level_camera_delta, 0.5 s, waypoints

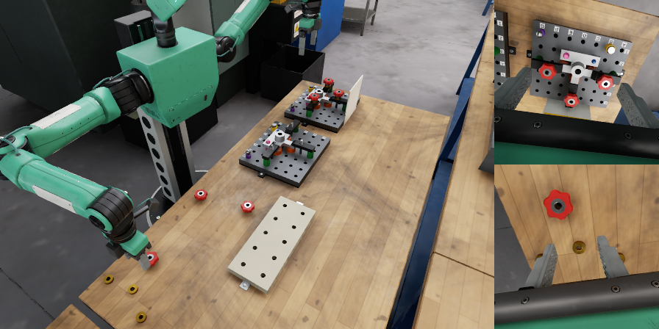R -315 729 441, 0 100 1, 84 0 -54, 52. L 231 538 1305, 0 100 0, 51 0 86, 110. Base. Camera 824, -3 67 74, 100 4 0

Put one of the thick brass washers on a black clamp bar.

R471562463499500500500 L500500500 B500500500
